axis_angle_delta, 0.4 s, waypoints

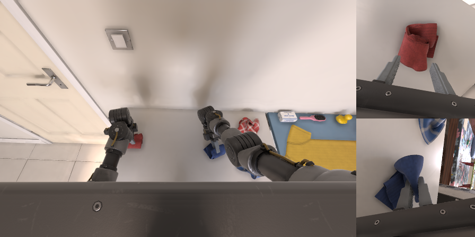R 392 -209 804, -69 -31 -66, -60 -27 75, 11. L 453 243 846, 0 0 -100, 98 17 0, 60. Base. Head 0 60. Camera 118 0 1619, 50 0 -87, 0 -100 0

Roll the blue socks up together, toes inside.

right position: 0.9 0.5 -0.2; rotation: 0.33 -0.66 0.67 1.5; gripper: 0.6
left position: -0.1 0.0 0.0
base: 0.0 0.0 0.0
